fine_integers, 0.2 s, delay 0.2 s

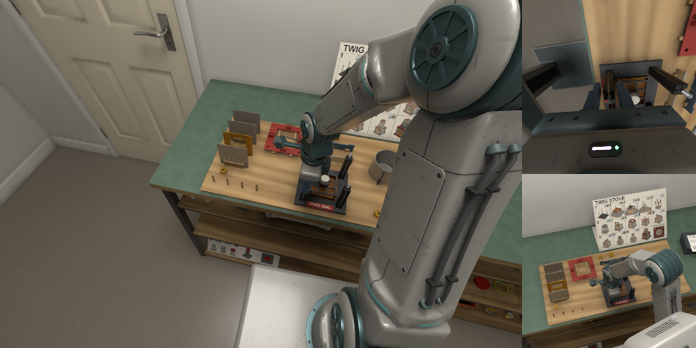R 410 116 104, 0 0 -100, 100 -4 0, 30. Camera -5 164 709, 57 11 -81, 19 -98 0
41007,11574,10438,22654,21692,-25,2970

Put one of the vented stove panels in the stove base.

41015,11599,13219,22657,21695,-16,2969
